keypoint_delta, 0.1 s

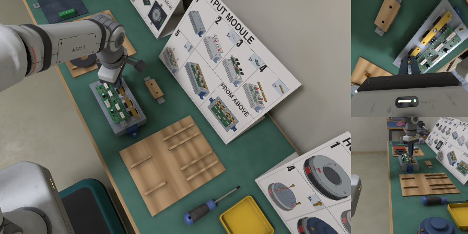R -117 665 407, 0 100 0, -26 1 -97, 8. Camera 1581, 10 91 40, 99 -11 0

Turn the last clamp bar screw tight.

R500500499507500488493500513
